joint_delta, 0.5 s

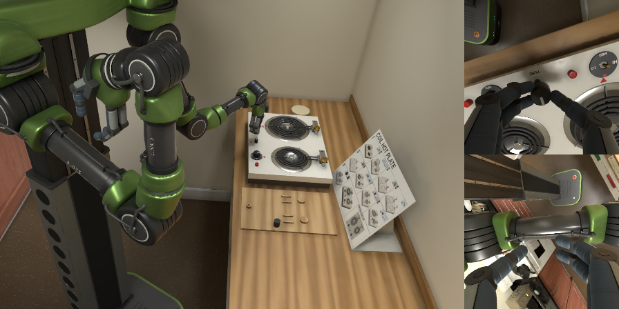R joints -1 61 119 -1 112 1, 303 -213 1598, -47 -1 -88, 88 0 -47, 40, tips 0 -29 145, 12 28 146, -12 28 146. L joints 75 15 82 -16 -61 -154, 197 753 998, 0 -1 -100, -13 99 -1, 21, tips 0 20 145, 12 -18 146, -12 -18 146. Torso joints 825. Base. Camera 849 -649 2049, -38 69 -62, 85 52 6

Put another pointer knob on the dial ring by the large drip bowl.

R502499499502501500501t500500500i500500500m500500500 L580680198515638471485t500490496i500509497m500507498 B500500500
